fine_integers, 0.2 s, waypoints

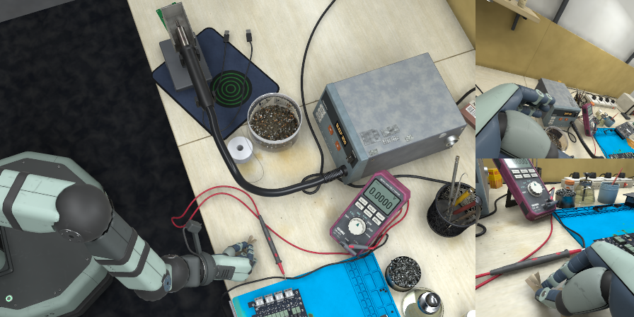R 568 -410 11, 50 51 -71, 71 -70 0, 0, tips 14 32 105, 14 44 106, 6 36 60, -8 34 53. L 543 105 382, -7 -97 -23, -99 4 14, 81, tips 13 10 103, 18 -89 104, 3 -89 105, -11 -90 102. Camera 461 -758 1355, 11 37 -92, 94 -33 -3
56793,-41049,1092,-24468,-10272,-10165,0,1378,3193,10462,1381,4383,10565,560,3638,6039,-825,3385,5348,54282,10466,38155,13928,-13065,9472,8060,1259,1026,10333,1776,-8897,10428,332,-8946,10526,-1057,-9014,10208

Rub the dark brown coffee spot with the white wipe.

56414,-41479,1065,-24474,-10268,-10164,42,1264,3373,10362,1378,4106,10476,557,3637,6011,-826,3383,5317,54277,10449,38162,13930,-13057,9464,8060,1259,1026,10333,1776,-8897,10428,332,-8946,10526,-1057,-9014,10208
